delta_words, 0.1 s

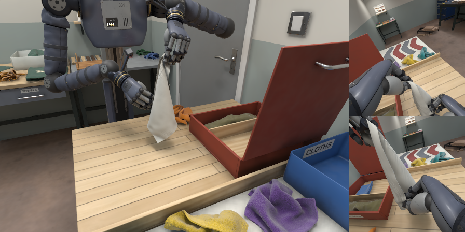R -68 328 761, 79 60 16, 21 -2 -98, 0, tips 13 39 124, 21 47 125, 4 48 126, -12 47 121, -28 49 109. L -24 163 725, -29 93 -22, -41 9 91, 0, tips 14 -44 125, 21 -52 126, 4 -51 125, -12 -47 122, -27 -49 110. Base. Camera 1304, 0 46 89, 100 -1 0

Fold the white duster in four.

R left 19 up 5 near 8 tipnear 2 ccw 2 tipleft 4t507535481i497480490m501489493r500500500 L left 1 up 1 away 5 tipright 1t505463480i498523490m501511494r500499500l500500500 B500500500
